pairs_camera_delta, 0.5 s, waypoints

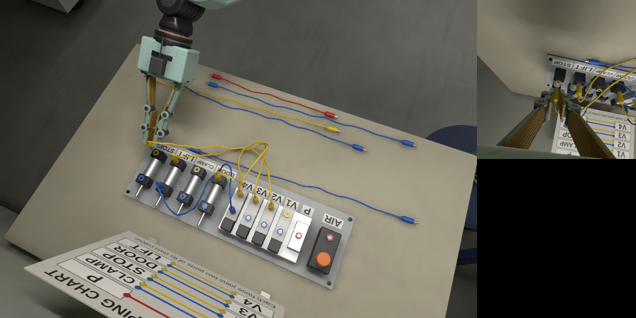R -223 -55 832, -28 91 32, 93 34 -16, 12. Camera 839, -8 -37 -92

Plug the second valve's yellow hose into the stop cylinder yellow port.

position x=+1 y=+3 z=+11 rotation rx=-3.5 ry=+2.0 rz=+1.8 grip=-12
